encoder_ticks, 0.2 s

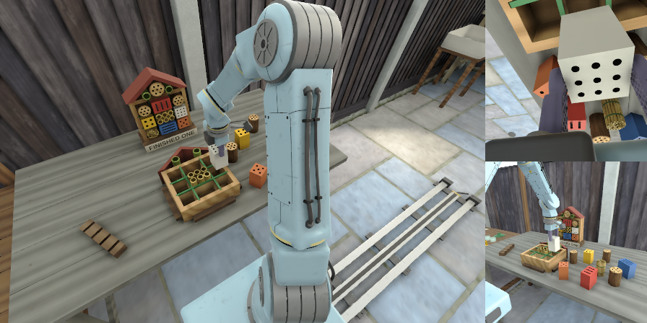R joints 31 28 27 115 -31 49 -94, 498 -76 176, -1 0 -100, 100 -3 -1, 47. Torso joints 529. Base. Camera 7 143 716, 57 -35 -74, -53 -85 0
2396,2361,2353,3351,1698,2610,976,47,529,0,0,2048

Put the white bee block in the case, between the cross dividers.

2376,2378,2350,3358,1689,2585,992,36,529,0,0,2048
